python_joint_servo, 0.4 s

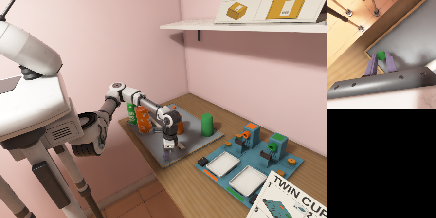R joints -56 101 98 131 -104 -87 -45, 549 -25 843, -23 12 -97, 45 89 0, 22. Torso joints 597. Base. Camera 271 -697 1508, 37 80 -48, 86 -48 -15
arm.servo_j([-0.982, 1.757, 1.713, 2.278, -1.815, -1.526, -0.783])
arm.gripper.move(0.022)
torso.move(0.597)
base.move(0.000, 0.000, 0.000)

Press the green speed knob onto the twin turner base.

arm.servo_j([-0.842, 1.816, 1.597, 2.177, -1.960, -1.583, -0.847])
arm.gripper.move(0.000)
